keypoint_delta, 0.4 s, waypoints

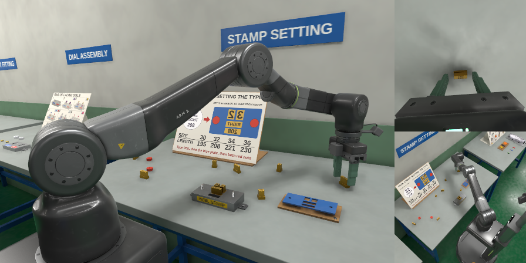R 442 362 760, 0 100 0, 11 0 -99, 57. Base. Camera 392, -1 24 97, 100 5 0

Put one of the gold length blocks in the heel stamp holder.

R500502499504500461495500541 B500499499
